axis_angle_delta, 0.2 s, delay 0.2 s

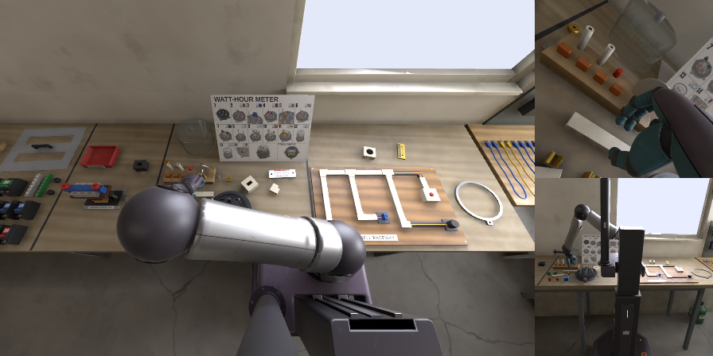R 327 460 905, 0 -1 -100, 100 2 0, 30, tips 15 24 124, 23 70 125, 6 69 125, -10 40 66, -21 39 60. Base. Head 0 63. Camera 4 158 1658, 45 0 -89, 0 -100 0

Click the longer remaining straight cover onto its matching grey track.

position: 0.1 0.1 -0.8; rotation: 0.74 0.06 -0.67 0.4; gripper: 3.1; thumb: 0.0 0.0 0.0; index: 0.0 0.0 0.0; middle: 0.0 0.0 0.0; ring: 0.0 0.0 0.0; little: 0.0 0.0 0.0
base: 0.0 0.0 0.0
head: 0.0 -0.1
